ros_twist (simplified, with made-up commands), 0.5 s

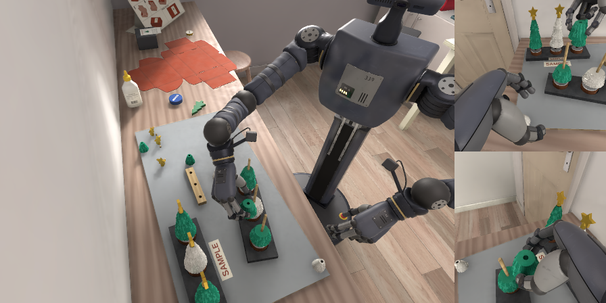R 673 -20 227, -22 53 -82, 93 37 -1, 37, tips 15 16 124, 24 67 125, 6 69 125, -10 40 64, -21 39 57. L 519 190 199, -1 -50 -87, -100 9 -4, 56, tips 15 -11 124, 24 -82 126, 7 -82 126, -10 -40 65, -21 -39 60. Base. Camera 986 184 883, -49 -43 -75, -67 74 1

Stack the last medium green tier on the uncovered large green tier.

right_twist: {linear: {x: 0.018, y: 0.046, z: 0.030}, angular: {x: 0.00, y: -0.01, z: -0.07}}
right_gripper: {position: 0.022}
right_thumb: {thumb_x: 0.000, thumb_y: 0.000, thumb_z: 0.000}
right_index: {index_x: 0.000, index_y: 0.000, index_z: 0.000}
right_middle: {middle_x: 0.000, middle_y: 0.000, middle_z: 0.000}
right_ring: {ring_x: 0.000, ring_y: 0.000, ring_z: 0.000}
right_little: {little_x: 0.000, little_y: 0.000, little_z: 0.000}
left_twist: {linear: {x: 0.000, y: 0.000, z: 0.000}, angular: {x: 0.00, y: 0.00, z: 0.00}}
left_gripper: {position: 0.056}
left_thumb: {thumb_x: 0.000, thumb_y: 0.000, thumb_z: 0.000}
left_index: {index_x: 0.000, index_y: 0.000, index_z: 0.000}
left_middle: {middle_x: 0.000, middle_y: 0.000, middle_z: 0.000}
left_ring: {ring_x: 0.000, ring_y: 0.000, ring_z: 0.000}
left_little: {little_x: 0.000, little_y: 0.000, little_z: 0.000}
cmd_vel: {linear: {x: 0.000, y: 0.000}, angular: {z: 0.000}}
